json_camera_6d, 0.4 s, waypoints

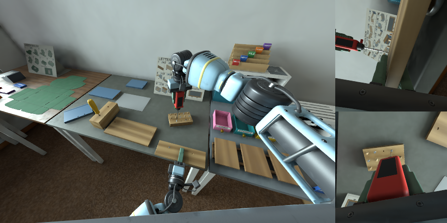R 60 -61 605, 1 72 70, -97 18 -17, 42. L 73 207 575, 25 -69 68, 0 70 71, 16. Base. Head -3 45. Camera 1345, 0 -71 -70
{"right": {"position": [0.060, -0.061, 0.605], "rotation": [0.247, 0.676, -0.694, -0.969, 0.176, -0.173], "gripper": 0.042}, "left": {"position": [0.073, 0.207, 0.575], "rotation": [0.968, 0.177, -0.179, 0.003, 0.703, 0.711], "gripper": 0.016}, "base": [0.000, 0.000, 0.000], "head": [-0.052, 0.778]}

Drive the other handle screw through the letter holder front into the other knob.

{"right": {"position": [0.057, -0.058, 0.606], "rotation": [0.247, 0.682, -0.689, -0.969, 0.174, -0.174], "gripper": 0.032}, "left": {"position": [0.073, 0.206, 0.574], "rotation": [0.968, 0.181, -0.175, -0.002, 0.702, 0.712], "gripper": 0.000}, "base": [0.000, 0.000, 0.000], "head": [-0.052, 0.778]}
